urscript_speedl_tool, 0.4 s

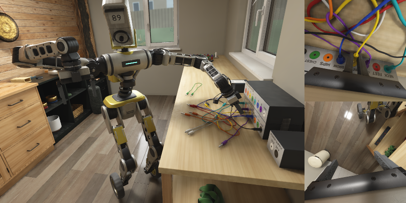R -320 247 684, 0 100 0, 85 0 53, 110. L 478 468 901, 56 82 -13, 23 0 97, 13. Base. Camera 507, -2 38 92, 100 6 0

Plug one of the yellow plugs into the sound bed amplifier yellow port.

speedl(in_tool([0.000, 0.000, 0.000, 0.00, 0.00, 0.00]), a=5) # right
rq_move(0) # right
speedl(in_tool([-0.002, -0.002, 0.001, 0.00, 0.00, 0.00]), a=5) # left
rq_move(255) # left
set_base([0.000, 0.000, 0.000])
